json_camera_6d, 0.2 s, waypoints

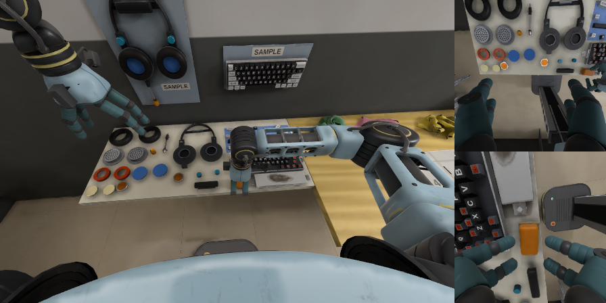R 41 108 552, 0 57 82, -5 82 -57, 37, tips 19 -27 111, 19 27 111, -19 27 111, -19 -26 111. L -265 -59 353, 0 57 82, 100 -6 5, 112, tips 19 66 131, 19 -66 131, -19 -66 131, -19 66 131. Camera 558, 0 -57 -82
{"right": {"position": [0.041, 0.108, 0.552], "rotation": [0.999, 0.037, -0.030, -0.048, 0.819, -0.571], "gripper": 0.037, "thumb": [0.019, -0.027, 0.111], "index": [0.019, 0.027, 0.111], "middle": [-0.019, 0.027, 0.111], "ring": [-0.019, -0.026, 0.111]}, "left": {"position": [-0.265, -0.059, 0.353], "rotation": [-0.079, -0.817, 0.572, 0.997, -0.065, 0.045], "gripper": 0.112, "thumb": [0.019, 0.066, 0.131], "index": [0.019, -0.066, 0.131], "middle": [-0.019, -0.066, 0.131], "ring": [-0.019, 0.066, 0.131]}}

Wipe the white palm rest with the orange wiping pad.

{"right": {"position": [0.041, 0.108, 0.553], "rotation": [0.999, 0.038, -0.031, -0.049, 0.819, -0.571], "gripper": 0.030, "thumb": [0.019, -0.024, 0.110], "index": [0.019, 0.023, 0.110], "middle": [-0.019, 0.023, 0.110], "ring": [-0.019, -0.024, 0.110]}, "left": {"position": [-0.265, -0.059, 0.353], "rotation": [-0.082, -0.816, 0.572, 0.997, -0.067, 0.047], "gripper": 0.112, "thumb": [0.019, 0.066, 0.131], "index": [0.019, -0.066, 0.131], "middle": [-0.019, -0.066, 0.131], "ring": [-0.019, 0.066, 0.131]}}
